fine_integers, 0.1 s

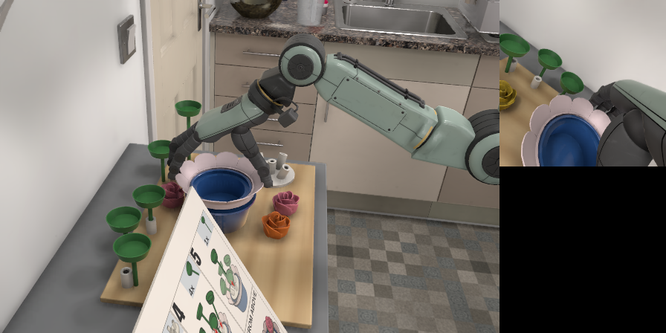R 650 126 100, 1 1 -100, 97 23 1, 115, tips 20 -30 137, 27 140 141, 5 138 143, -16 137 139. Camera 359 838 603, 27 -81 -52, -94 -34 5
65007,12575,10024,19512,24570,168,11520,1958,-2957,13732,2730,13986,14059,504,13797,14294,-1642,13683,13948

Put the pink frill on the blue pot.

65139,12603,9983,19486,24520,261,11520,1872,-3053,13709,2731,13987,14059,504,13849,14344,-1639,13678,13954
